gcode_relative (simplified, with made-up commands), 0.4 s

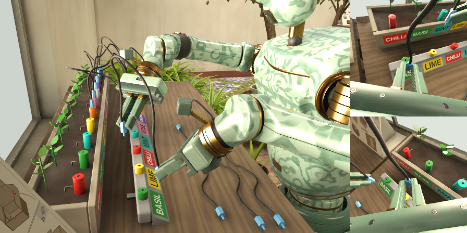R 644 134 158, 46 59 -67, 78 -62 -1, 13. L 577 269 106, 66 -37 -66, -51 -86 -3, 13. Base. Camera 651 795 437, -17 -91 -37, -98 18 1

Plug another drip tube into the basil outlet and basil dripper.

T1 G91 G1 X69.3 Y10.7 Z-14.4 A1.7 B-0.5 C-0.7 S0.3
T2 G91 G1 X24.6 Y-8.8 Z-13.0 A-1.3 B-0.7 C0.5 S0.4
